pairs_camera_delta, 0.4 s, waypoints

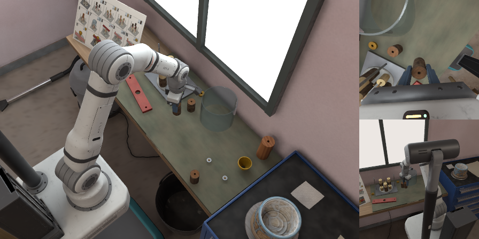R -11 -59 1413, -1 55 84, -32 79 -52, 37. Base. Camera 1285, 0 -55 -84

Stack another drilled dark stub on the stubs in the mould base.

position x=-21 y=-159 z=+38 rotation rx=+0.5 ry=-8.7 rz=-12.7 grip=-5 | base forward=+0 left=+0 turn_left=+0.0
